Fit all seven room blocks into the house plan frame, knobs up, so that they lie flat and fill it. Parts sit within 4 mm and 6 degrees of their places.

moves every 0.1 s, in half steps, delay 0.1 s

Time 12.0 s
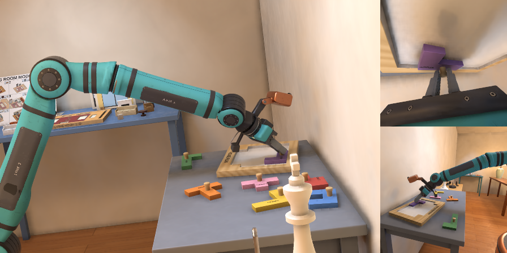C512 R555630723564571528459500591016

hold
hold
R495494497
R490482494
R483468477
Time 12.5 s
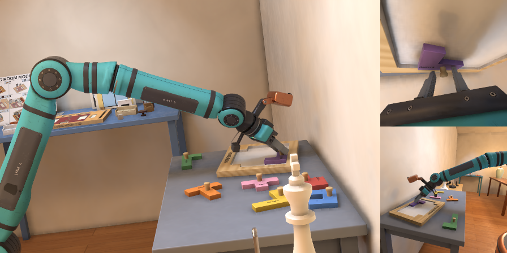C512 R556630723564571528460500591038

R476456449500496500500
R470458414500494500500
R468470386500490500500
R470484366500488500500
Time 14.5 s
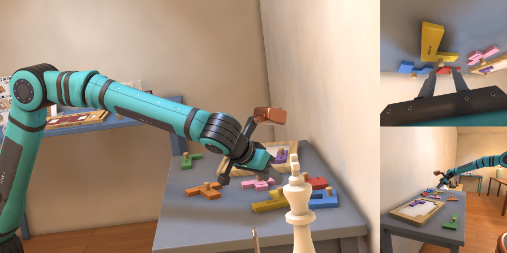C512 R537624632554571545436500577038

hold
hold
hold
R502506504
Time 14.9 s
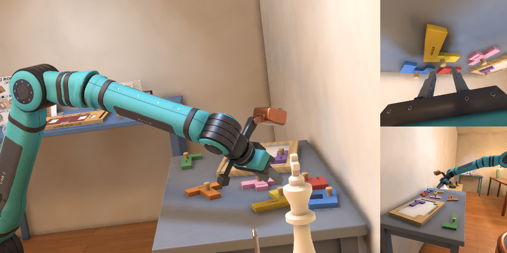C512 R536624631554571545436500577038

R505514507500498500500
R513526514
R517536519
R520540521
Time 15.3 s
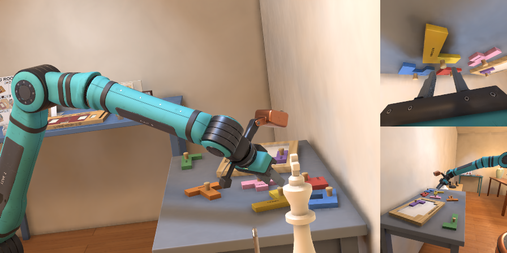C512 R538626632553572545435500576038

R519540520
R513530514
R508518509498500499500
hold
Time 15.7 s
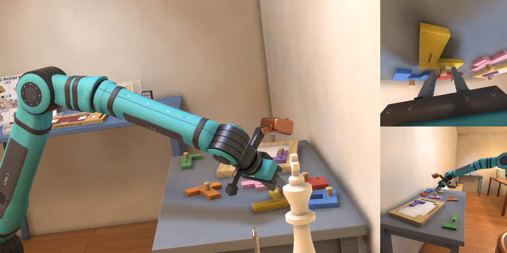C512 R541632635553572545435500576038

hold
hold
hold
R499500502500500500462
hold
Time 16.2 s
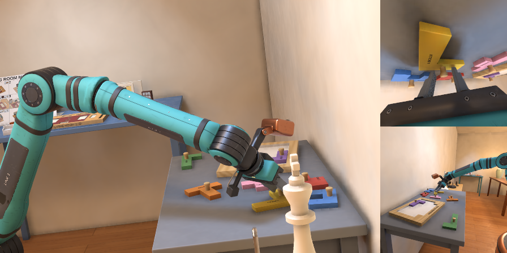C512 R541633635553572545435500576038

hold
hold
R499492502
R498478503
R499452511500506500500
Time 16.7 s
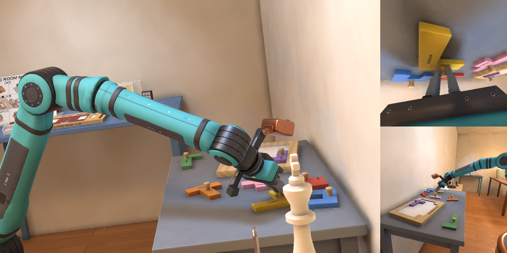C512 R541633635553572545435500576017

R500426521500516500500
R503420536500528500500
R504434550500540500500
R505460560498548499500
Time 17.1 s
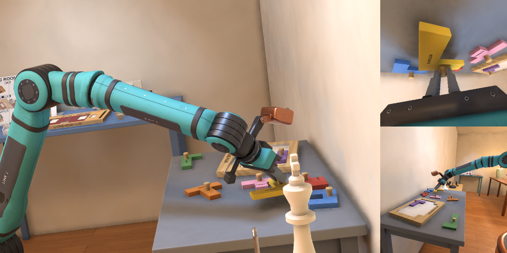C512 R541625637555572543439500579017

R505480565499552497500
R505490565499552497500
R504496566498552499500
R502498565498554499500
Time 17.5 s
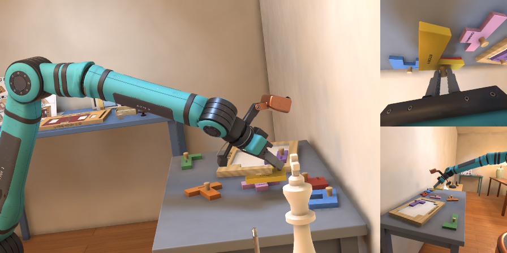C512 R543619647565572525464500593017

R502500565498554499500
R500498564498552499500
R501498563500550500500
R500498560500548500500
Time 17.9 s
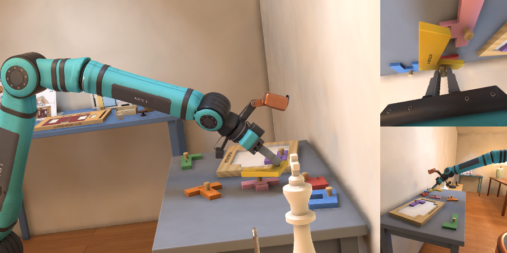C512 R543619657569572505493500600017

R500498557501546498500
R500500557501546498500
R499498559499548497500
R500498562498552499500
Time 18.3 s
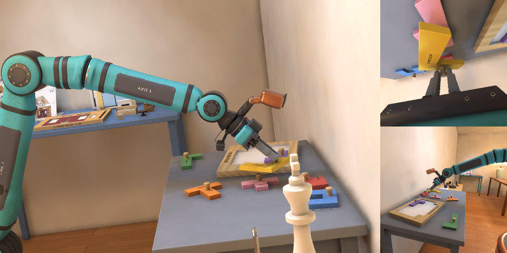C512 R544619666568572489516500599017

R499498564498554499500
R499498564498554499500
R496498564498554499500
R496498564498554499500
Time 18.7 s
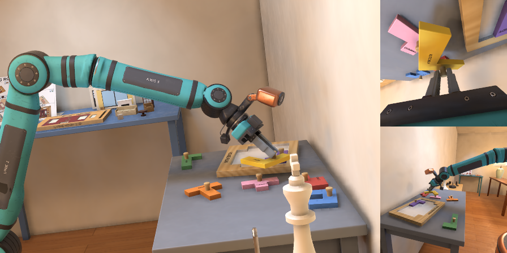C512 R544619677562572468545500589017

R495498566500554500500
R495500566500554500500
R494498568500554500500
R494500568500554500500
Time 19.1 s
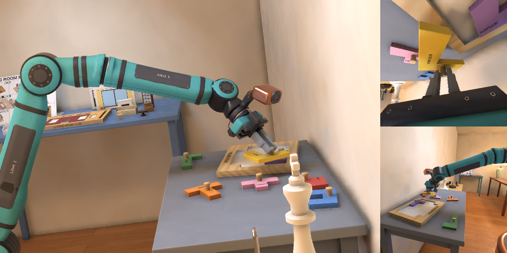C512 R543618687550572452569500572017

R493500569500554500500
R493502569500552500500
R492504562499548502500
R495508554499542502500
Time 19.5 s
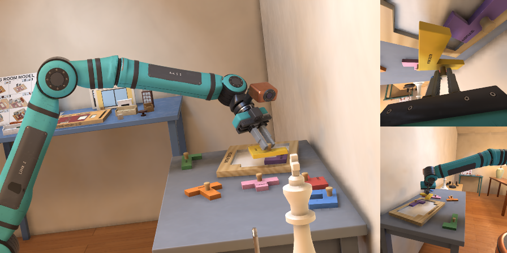C512 R542618698535571439587499549017

R494522538499532502500
R496534523
R497538510
R498528503
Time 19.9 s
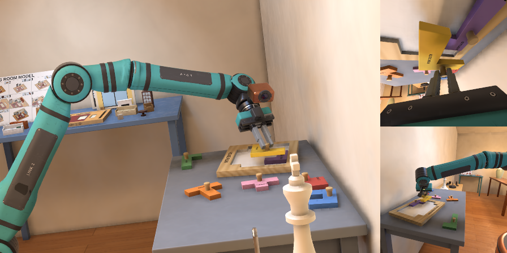C512 R542620705522571433595500532017

R497518501502502501500
hold
hold
hold
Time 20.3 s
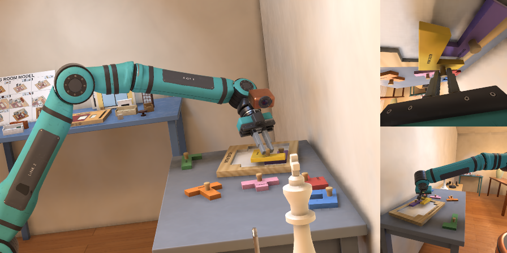C512 R542625706520571433596500529017

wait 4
R499498497
hold
hold
hold
R497502498
R497506498501498498500
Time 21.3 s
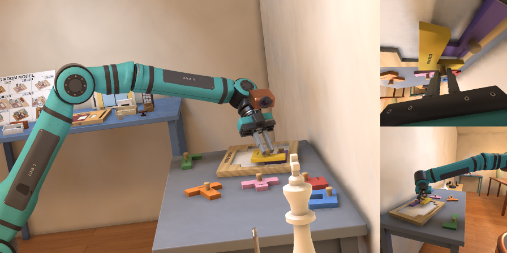C512 R542625706520571433596500529017

R498514496
R498520496
R498524499
R498524499
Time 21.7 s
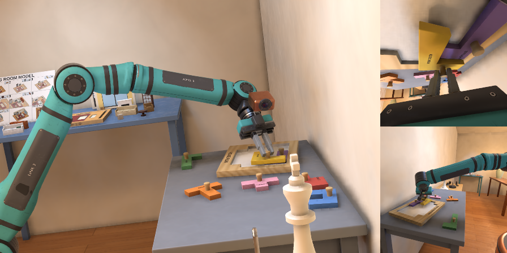C512 R542627706521572433595500530017

R498518499
R501510498502498501500
R501504498
hold
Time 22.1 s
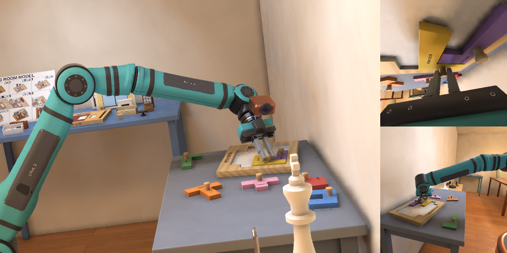C512 R542630706521572434595500530017

R498500499500500500500
hold
hold
R498500499500500500521
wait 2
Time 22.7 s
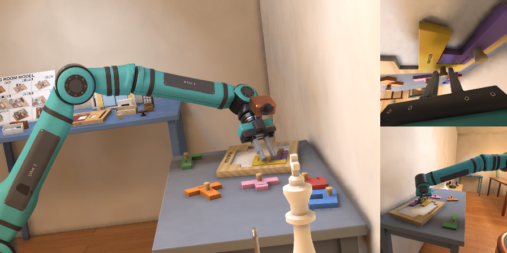C512 R542630705521572434595500531035

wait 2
R496490502
R498480503
R502464492500502500500
R511456472500506500500
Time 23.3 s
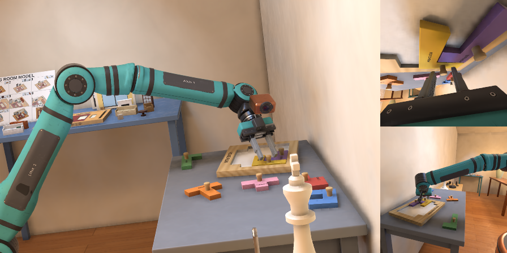C512 R542629706521572434595500531038

R526462439498510499500
R540476410498512499500
R548490387498514499500
R551496377498516499500
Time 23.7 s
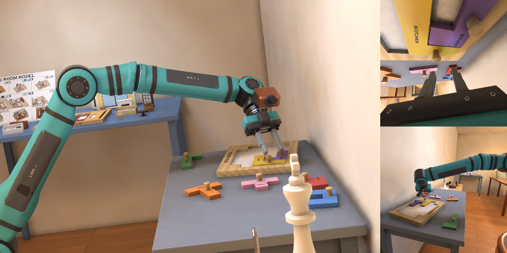C512 R546623696518572432597500526038

R554502372498516499500
R553506374498516499500
R549508381498514499500
R543508396498512499500
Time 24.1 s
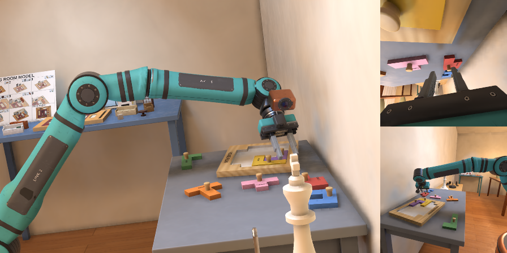C512 R555623677512571431599500517038

R532506424498510499500
R520502452
R509500475
hold
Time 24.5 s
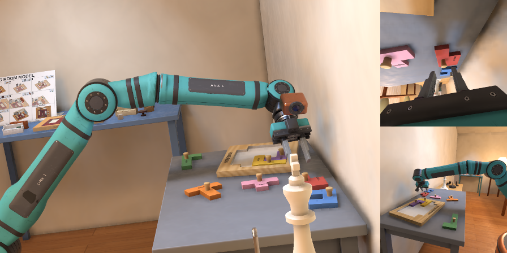C512 R560624665508571430599500512038

hold
hold
hold
R498506495
R499514490498500499500
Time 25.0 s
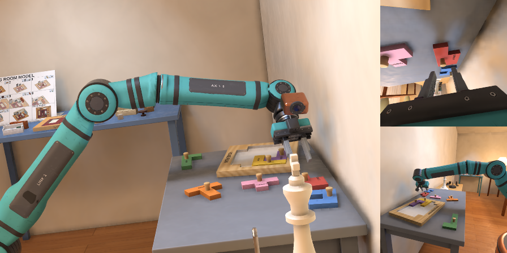C512 R560624664508571430599500512038

R501526482
R502536476
R502540471
R501540473
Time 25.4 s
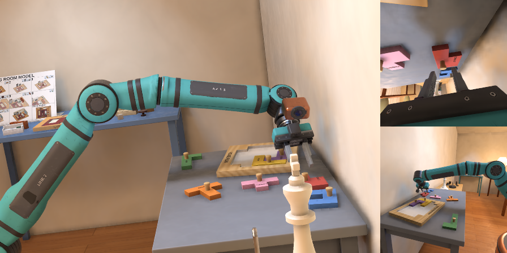C512 R561627662508570429599500512038

R500530479
R501520487
hold
hold
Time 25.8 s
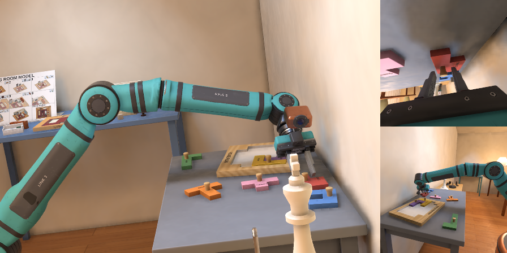C512 R561633658508570429599500512038

hold
hold
R497500501500500500462
hold
hold
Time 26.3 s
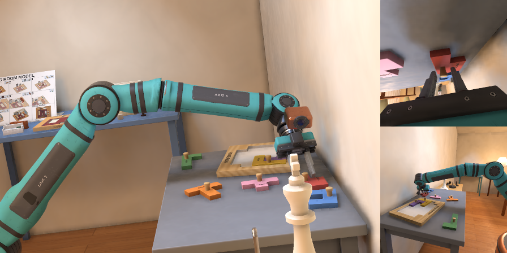C512 R561633657508570429599500512023

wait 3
R498490499
R499476502
R499450506500492500500
R502424517500482500500
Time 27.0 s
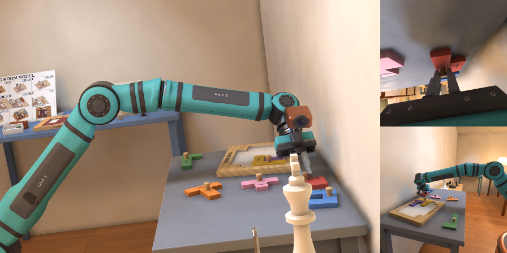C512 R561632658508570429599500512017

R504420530500470500500
R504436541500460500500
R505462551501452498500
R506482554501446498500
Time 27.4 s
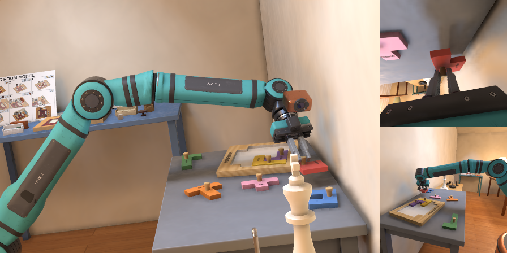C512 R562621661517570431597501525017

R505492556501444498500
R504498558501444498500
R503500559501444498500
R505500560501446498500
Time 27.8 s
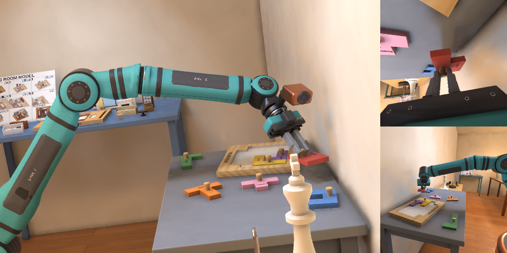C512 R563618669534570438587501549017

R505500560501446498500
R505500560501444498500
R502500561501444498500
R500498560501444498500
